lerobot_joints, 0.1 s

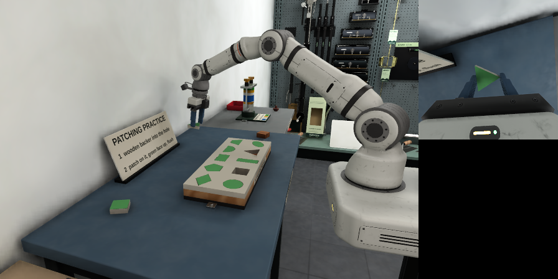R joints 28 53 60 2 59 -15, 708 -335 81, 14 -4 -99, -24 -97 0, 52. Torso joints 572. Base. Camera 294 863 420, 27 -91 -32, -96 -28 -1
{"j1.pos": 27.9, "j2.pos": 53.0, "j3.pos": 59.7, "j4.pos": 2.0, "j5.pos": 59.2, "j6.pos": -14.8, "grip.pos": 48, "t1.pos": 571.7, "forward.pos": 0.0, "left.pos": 0.0, "turn_left.pos": 0.0}

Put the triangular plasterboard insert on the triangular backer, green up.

{"j1.pos": 27.1, "j2.pos": 44.1, "j3.pos": 75.2, "j4.pos": 1.7, "j5.pos": 52.7, "j6.pos": -11.1, "grip.pos": 44, "t1.pos": 571.6, "forward.pos": 0.2, "left.pos": 0.0, "turn_left.pos": 0.0}
